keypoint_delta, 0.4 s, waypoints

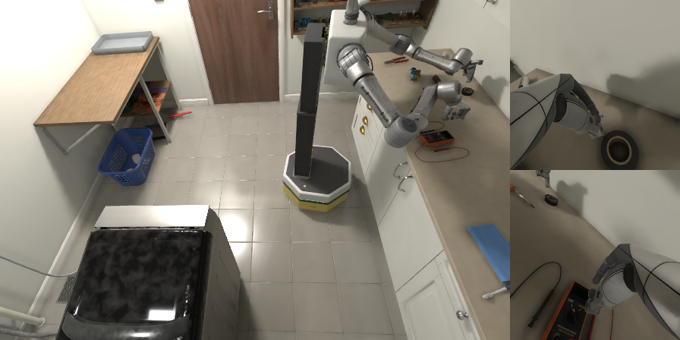R 894 987 1056, 0 100 0, 99 0 14, 4, tips 17 36 122, 19 65 124, 7 47 80, -11 43 71. L 1231 1072 1477, 29 92 -25, -65 1 -76, 0, tips 19 -45 123, 20 -57 124, 7 -49 68, -11 -46 61. Base. Camera 2017, -7 78 63, 100 9 0

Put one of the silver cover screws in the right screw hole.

R500500500496500500504500501t501500500i500500500m499500500r500500499 L441491473472500482487500479t501491496i502508496m500500500r500500500 B500500500
